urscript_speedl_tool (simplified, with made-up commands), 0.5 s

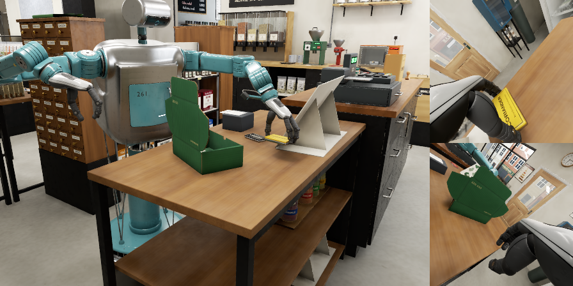R -376 221 981, 21 98 -2, 97 -21 -9, 33, tips 15 23 125, 21 71 126, 4 71 125. L 230 336 1150, 1 100 0, -71 1 70, 86, tips 15 2 125, 21 -99 126, 4 -100 125. Base. Camera 425, 0 30 95, 100 0 0

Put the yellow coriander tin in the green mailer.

right: speedl(in_tool([0.000, 0.000, 0.000, 0.00, 0.00, 0.00]), a=5)
right: rq_move(168)
right: set_thumb([0.000, 0.000, 0.000])
right: set_index([0.000, 0.000, 0.000])
right: set_middle([0.000, 0.000, 0.000])
left: speedl(in_tool([0.119, 0.116, -0.070, 0.01, 0.01, 0.69]), a=5)
left: rq_move(64)
left: set_thumb([0.000, 0.000, 0.000])
left: set_index([0.000, 0.000, 0.000])
left: set_middle([0.000, 0.000, 0.000])
set_base([0.000, 0.000, 0.000])
